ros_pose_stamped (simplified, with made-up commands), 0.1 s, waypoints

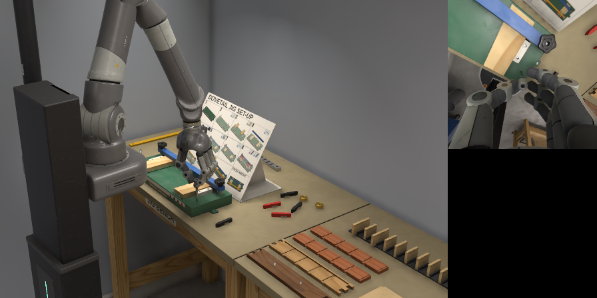R 389 -12 129, 2 -6 -100, 43 -90 6, 16, tips 0 -20 176, 30 16 178, 0 20 178, -30 16 177. Base. Camera -738 -1483 1053, 59 70 -40, 76 -65 0
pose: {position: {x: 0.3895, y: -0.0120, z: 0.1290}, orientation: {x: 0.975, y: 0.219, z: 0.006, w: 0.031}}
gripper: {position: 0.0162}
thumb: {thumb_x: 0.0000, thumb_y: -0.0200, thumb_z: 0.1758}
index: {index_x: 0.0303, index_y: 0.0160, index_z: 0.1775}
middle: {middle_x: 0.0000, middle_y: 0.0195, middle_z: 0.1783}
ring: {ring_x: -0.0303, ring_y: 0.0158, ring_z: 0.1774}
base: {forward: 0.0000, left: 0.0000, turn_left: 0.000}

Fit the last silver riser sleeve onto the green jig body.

pose: {position: {x: 0.3895, y: -0.0119, z: 0.1239}, orientation: {x: 0.975, y: 0.219, z: 0.005, w: 0.030}}
gripper: {position: 0.0013}
thumb: {thumb_x: 0.0000, thumb_y: -0.0159, thumb_z: 0.1749}
index: {index_x: 0.0303, index_y: 0.0159, index_z: 0.1776}
middle: {middle_x: 0.0000, middle_y: 0.0126, middle_z: 0.1763}
ring: {ring_x: -0.0303, ring_y: 0.0147, ring_z: 0.1774}
